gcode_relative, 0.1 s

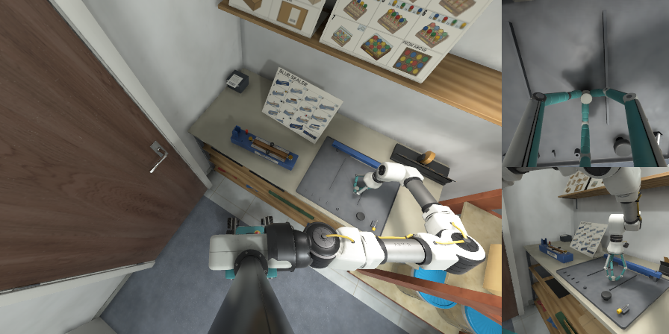R 311 -623 23, 1 0 -100, -94 -34 -1, 18, tips 0 -14 199, 14 9 199, -13 7 199. Base. Camera 43 -15 1099, 36 0 -93, -3 -100 -1

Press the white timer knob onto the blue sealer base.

G91 G1 X-0.3 Y0.0 Z7.5 A0.0 B0.0 C0.0 S2.8
